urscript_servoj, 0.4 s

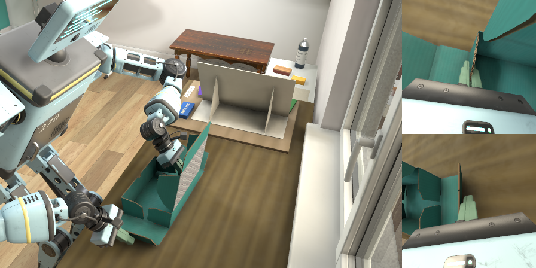R joints 80 66 -68 120 56 -46 50, 514 -246 41, 49 38 -78, 20 -92 -32, 0. L joints 106 34 -102 115 29 -77 94, 545 121 29, 64 0 -77, 0 -100 0, 2. Torso joints 354. Base. Camera 951 -975 1002, -26 79 -56, 93 35 7
servoj([1.3920, 1.1587, -1.1918, 2.0886, 0.9845, -0.8089, 0.8776]) # right
rq_move(255) # right
servoj([1.8541, 0.5972, -1.7814, 2.0094, 0.5048, -1.3363, 1.6404]) # left
rq_move(250) # left
set_torso([0.354])
set_base([0.000, 0.000, 0.0000])

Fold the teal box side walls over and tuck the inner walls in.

servoj([1.5561, 0.9435, -1.1847, 2.2135, 0.8521, -1.2521, 1.1565]) # right
rq_move(254) # right
servoj([1.8421, 0.5963, -1.7925, 2.0118, 0.4572, -1.3387, 1.6614]) # left
rq_move(255) # left
set_torso([0.353])
set_base([0.000, 0.000, -0.0002])
